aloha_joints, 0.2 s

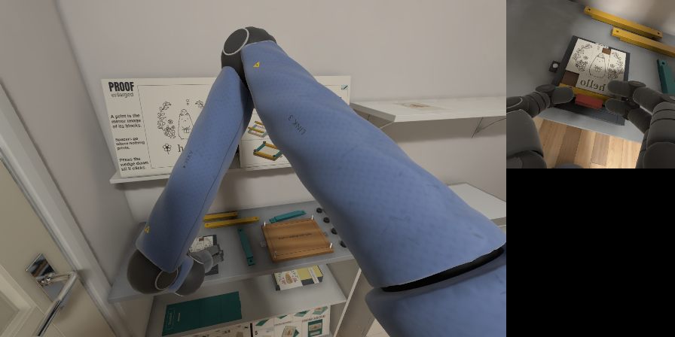R joints 118 -6 -131 132 -72 -38 -50, 638 37 42, 70 -1 -71, 11 -99 12, 47, tips 0 -36 159, 15 33 160, -15 34 160. Torso joints 597. Base. Head -16 28. Camera 144 -26 641, 85 -24 -47, -27 -96 0
[2.057, -0.113, -2.283, 2.312, -1.260, -0.666, -0.877, 0.31, 0.000, -0.036, 0.159, 0.015, 0.033, 0.160, -0.015, 0.034, 0.160, 0.597, 0.000, 0.000, 0.000, -0.271, 0.485]

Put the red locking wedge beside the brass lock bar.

[2.073, -0.078, -2.252, 2.316, -1.247, -0.623, -0.854, 0.31, 0.000, -0.035, 0.159, 0.015, 0.034, 0.160, -0.015, 0.034, 0.160, 0.597, 0.000, 0.000, 0.000, -0.271, 0.485]
